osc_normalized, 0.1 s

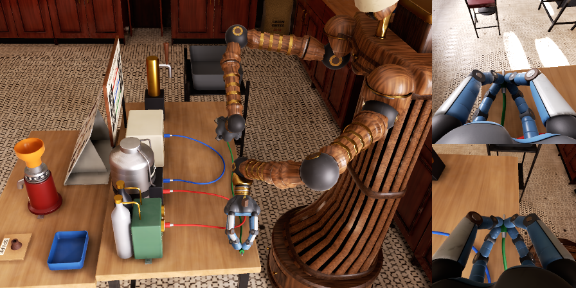R 564 -234 74, 4 -77 -64, -73 41 -54, 16, tips 0 -17 175, 13 0 174, 4 19 176, -18 -5 176. L 584 467 57, 7 76 -65, 75 38 54, 16, tips 0 16 175, 12 0 174, 4 -20 176, -18 4 176. Base. Camera 813 1415 1216, -10 -80 -59, -99 10 4

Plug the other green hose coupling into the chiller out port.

[0.000, 0.000, 0.000, 0.000, 0.000, 0.000, 0.99, 0.000, 0.000, 0.000, 0.000, 0.000, 0.000, 0.000, 0.000, 0.000, 0.000, 0.000, 0.000, 0.000, -0.014, 0.047, 0.000, 0.000, 0.000, 0.99, 0.000, 0.000, 0.000, 0.000, 0.000, 0.000, 0.000, 0.000, 0.000, 0.000, 0.000, 0.000, 0.000, 0.000, 0.000]
